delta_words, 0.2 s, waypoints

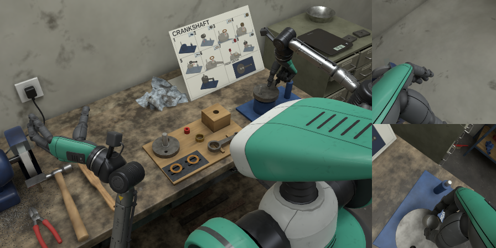R 308 809 1144, -38 92 -11, 74 37 56, 11, tips 15 30 124, 15 66 125, 7 45 63, -10 43 56, -20 38 54. L -306 516 628, -36 -16 92, 92 11 38, 96, tips 15 12 123, 21 -106 124, 4 -106 125, -13 -107 122, -28 -104 102. Base. Camera 938, -2 66 75, 100 3 0

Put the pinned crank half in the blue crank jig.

R right 1 down 1 near 2 tipleft 1 close 11t503529488i505470488m500499500r500500500l501500500 L near 2 tipaway 0 B500501500
